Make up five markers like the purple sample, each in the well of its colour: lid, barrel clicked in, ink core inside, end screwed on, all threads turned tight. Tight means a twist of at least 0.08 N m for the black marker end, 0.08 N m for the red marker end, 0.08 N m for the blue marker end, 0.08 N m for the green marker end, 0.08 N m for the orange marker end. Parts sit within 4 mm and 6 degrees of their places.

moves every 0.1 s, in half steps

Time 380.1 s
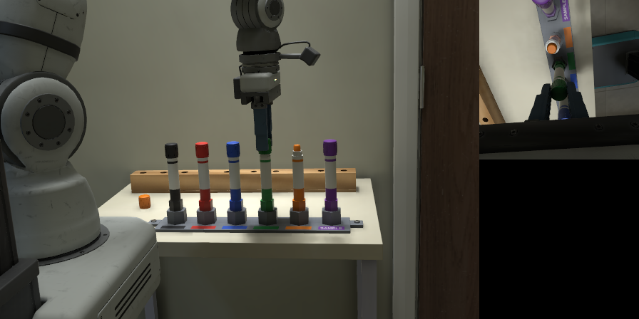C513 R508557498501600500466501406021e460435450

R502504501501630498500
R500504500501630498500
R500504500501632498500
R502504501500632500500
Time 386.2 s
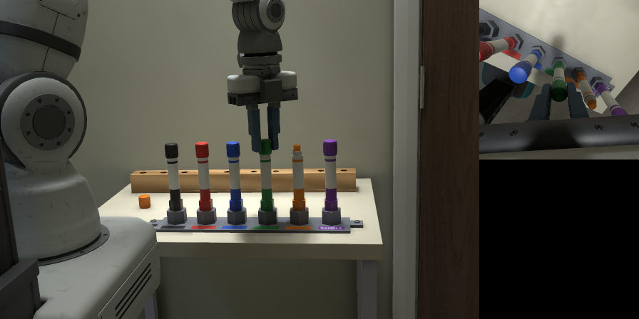C513 R508558497500600500592500540021e460435451

R498500499500630500500
R499500502500630500500
R499500502500630500500
R499500502500630500500
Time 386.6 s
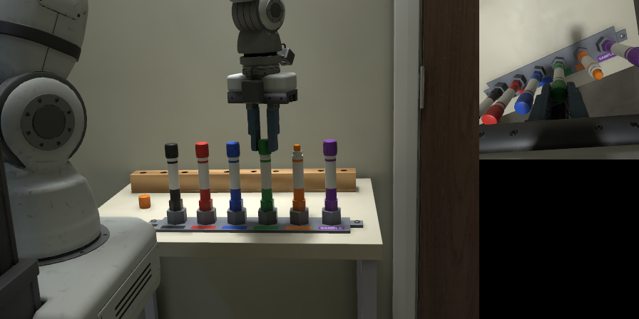C513 R508558497500600500583500444021e460435451

R499500502501630498500
R500500500501630498500
R500500500501630498500
R502500501500630500500
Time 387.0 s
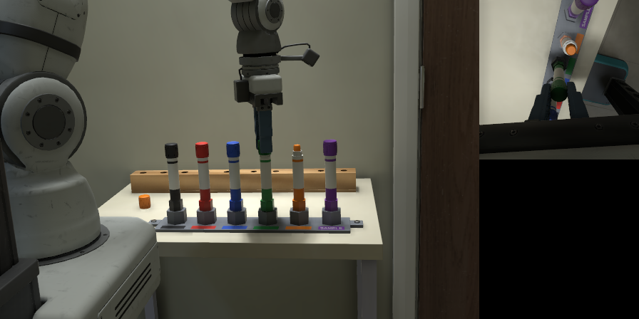C513 R508558497501600500508500400021e460435451

R502500501500630500500
R502500501501630498500
R500500500501630498500
R500500500501628498500
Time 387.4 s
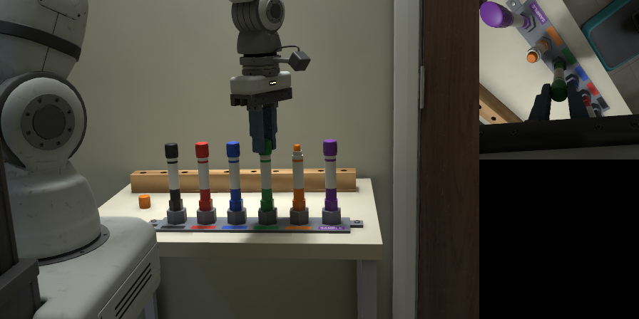C513 R508558498500600500427500432021e460435451

R502500501500628500500
R502500501498630499500
R502500501498630499500
R500500500500616500500
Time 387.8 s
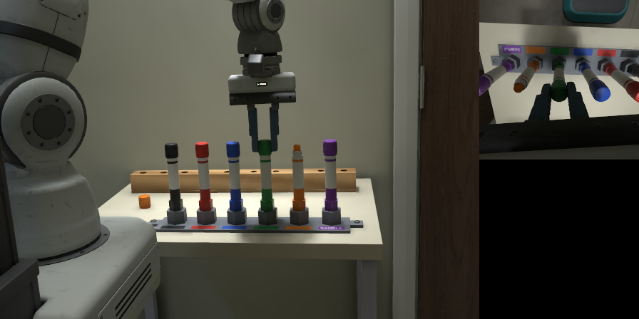C513 R508558498500600500401500514021e461435451

R501500498500588500500
R501500498500556500500
R500500500500526500500
hold
